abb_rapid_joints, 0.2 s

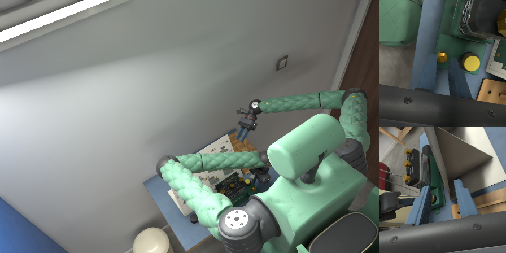R joints 56 59 -81 103 -48 61 -57, 635 -205 203, -30 81 -50, 87 2 -50, 35. L joints 68 7 -112 114 -114 93 25, 401 -130 93, 0 27 -96, 100 0 0, 19. Torso joints 897. Base. Camera -205 496 1636, 58 -28 -76, -53 -84 -10
T_ROB_R: MoveAbsJ [56.2,59.1,-80.8,103.2,-48.1,60.6,-56.8], vmax, fine, tool0;
T_ROB_R: g_MoveTo 35.4;
T_ROB_L: MoveAbsJ [68.4,6.7,-111.7,114.5,-113.8,92.9,24.7], vmax, fine, tool0;
T_ROB_L: g_MoveTo 18.6;
Set_torso [897.1];
Set_base [0.0,0.0,0.0];

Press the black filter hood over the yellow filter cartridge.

T_ROB_L: MoveAbsJ [70.4,7.4,-109.5,117.4,-111.1,94.9,25.6], vmax, fine, tool0;
T_ROB_L: g_MoveTo 21.6;
Set_base [0.0,0.1,0.0];
